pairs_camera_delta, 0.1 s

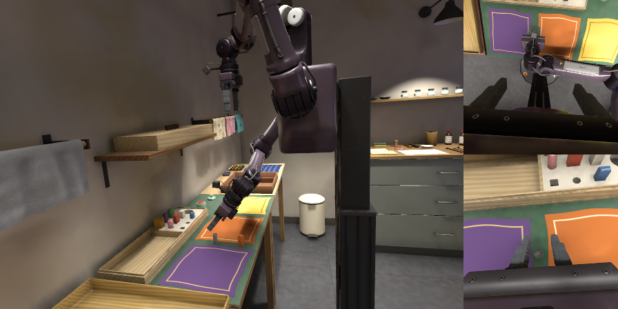R -77 279 1044, -57 77 30, 26 -18 95, 33. L 1 -174 979, 8 98 16, 27 -18 95, 110. Base. Camera 519, -7 -98 -17

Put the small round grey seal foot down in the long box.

R: position x=+7 y=+17 z=-8 rotation rx=-0.1 ry=+0.0 rz=-0.1 | L: position x=+0 y=+0 z=+0 | base forward=+0 left=+0 turn_left=+0.0
